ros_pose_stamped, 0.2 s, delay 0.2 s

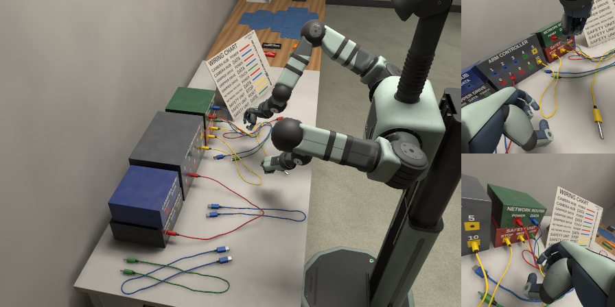R 556 -217 933, 37 20 -91, 47 -88 0, 12, tips 14 22 90, 14 57 92, 5 37 62, -9 34 55. L 419 -35 888, -1 -40 -92, -100 0 1, 12, tips 14 -22 90, 15 -57 92, 5 -37 62, -8 -34 55. Base. Camera 330 1032 1867, 17 -74 -65, -98 -22 -1
right_pose: {position: {x: 0.5559, y: -0.2169, z: 0.9329}, orientation: {x: -0.947, y: -0.239, z: -0.208, w: 0.051}}
right_gripper: {position: 0.0122}
right_thumb: {thumb_x: 0.0143, thumb_y: 0.0220, thumb_z: 0.0903}
right_index: {index_x: 0.0143, index_y: 0.0566, index_z: 0.0916}
right_middle: {middle_x: 0.0055, middle_y: 0.0369, middle_z: 0.0624}
right_ring: {ring_x: -0.0085, ring_y: 0.0336, ring_z: 0.0552}
left_pose: {position: {x: 0.4186, y: -0.0354, z: 0.8877}, orientation: {x: 0.694, y: -0.691, z: 0.141, w: 0.147}}
left_gripper: {position: 0.0123}
left_thumb: {thumb_x: 0.0141, thumb_y: -0.0220, thumb_z: 0.0903}
left_index: {index_x: 0.0145, index_y: -0.0571, index_z: 0.0919}
left_middle: {middle_x: 0.0052, middle_y: -0.0366, middle_z: 0.0624}
left_ring: {ring_x: -0.0083, ring_y: -0.0338, ring_z: 0.0555}
base: {forward: 0.0000, left: 0.0000, turn_left: 0.000}

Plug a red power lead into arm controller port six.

right_pose: {position: {x: 0.5556, y: -0.2159, z: 0.9324}, orientation: {x: -0.947, y: -0.240, z: -0.207, w: 0.052}}
right_gripper: {position: 0.0124}
right_thumb: {thumb_x: 0.0143, thumb_y: 0.0218, thumb_z: 0.0904}
right_index: {index_x: 0.0141, index_y: 0.0567, index_z: 0.0916}
right_middle: {middle_x: 0.0055, middle_y: 0.0370, middle_z: 0.0625}
right_ring: {ring_x: -0.0086, ring_y: 0.0339, ring_z: 0.0545}
left_pose: {position: {x: 0.4189, y: -0.0570, z: 0.8598}, orientation: {x: 0.693, y: -0.692, z: 0.143, w: 0.144}}
left_gripper: {position: 0.0122}
left_thumb: {thumb_x: 0.0142, thumb_y: -0.0219, thumb_z: 0.0903}
left_index: {index_x: 0.0145, index_y: -0.0573, index_z: 0.0919}
left_middle: {middle_x: 0.0052, middle_y: -0.0364, middle_z: 0.0629}
left_ring: {ring_x: -0.0080, ring_y: -0.0339, ring_z: 0.0560}
